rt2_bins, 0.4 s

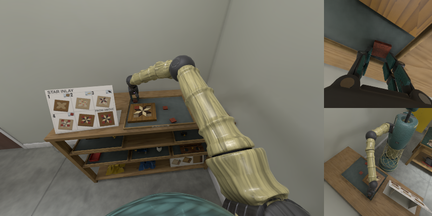R 1045 -80 40, 38 -1 -92, 3 100 0, 40. Camera 131 -30 612, 74 -27 -62, -34 -94 0

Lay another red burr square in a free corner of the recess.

0 126 127 139 128 128 128 187
